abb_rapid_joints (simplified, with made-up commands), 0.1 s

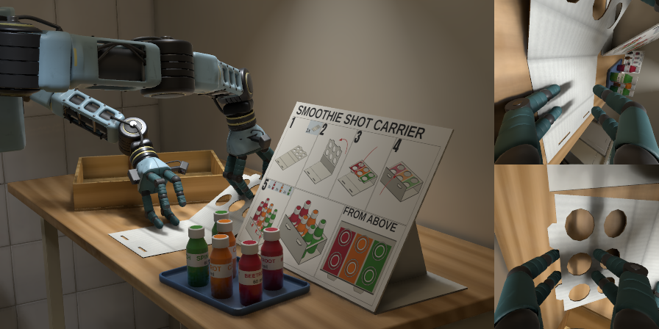R joints 84 -7 -102 38 -94 69 47, 615 15 77, 22 0 -97, -97 -2 -22, 45, tips 19 -30 131, 19 31 131, -19 30 131, -19 -31 131. L joints 63 52 -96 98 -53 35 -79, 434 62 38, 2 -80 -60, 0 -60 80, 45, tips 19 31 131, 19 -31 131, -19 -31 131, -19 31 131. Torso joints 802. Base. Camera -201 -1397 471, 48 85 -21, 87 -49 -3
T_ROB_R: MoveAbsJ [83.6,-6.7,-102.5,38.3,-94.4,68.6,47.0], v10, fine, tool0;
T_ROB_R: g_MoveTo 45.1;
T_ROB_R: Set_thumb [18.6,-30.4,131.2];
T_ROB_R: Set_index [18.6,30.9,131.2];
T_ROB_R: Set_middle [-18.6,30.3,130.8];
T_ROB_R: Set_ring [-18.6,-31.0,131.1];
T_ROB_L: MoveAbsJ [63.2,52.2,-95.7,98.0,-53.1,35.0,-78.5], v10, fine, tool0;
T_ROB_L: g_MoveTo 45.4;
T_ROB_L: Set_thumb [18.6,30.6,131.3];
T_ROB_L: Set_index [18.6,-31.0,131.2];
T_ROB_L: Set_middle [-18.6,-30.8,131.1];
T_ROB_L: Set_ring [-18.6,30.9,131.2];
Set_torso [802.0];
Set_base [0.0,0.0,0.0];

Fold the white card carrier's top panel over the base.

T_ROB_R: MoveAbsJ [86.6,-2.0,-102.5,48.8,-94.7,70.5,52.3], v500, fine, tool0;
T_ROB_R: g_MoveTo 36.0;
T_ROB_R: Set_thumb [18.6,-25.4,131.2];
T_ROB_R: Set_index [18.6,25.9,131.2];
T_ROB_R: Set_middle [-18.6,25.3,130.8];
T_ROB_R: Set_ring [-18.6,-26.0,131.1];
T_ROB_L: MoveAbsJ [61.8,51.6,-95.4,96.7,-52.4,34.8,-80.2], v80, fine, tool0;
T_ROB_L: g_MoveTo 74.4;
T_ROB_L: Set_thumb [18.6,30.8,131.3];
T_ROB_L: Set_index [18.6,-59.9,129.2];
T_ROB_L: Set_middle [-18.6,-62.7,129.1];
T_ROB_L: Set_ring [-18.6,30.7,131.5];
Set_torso [801.0];
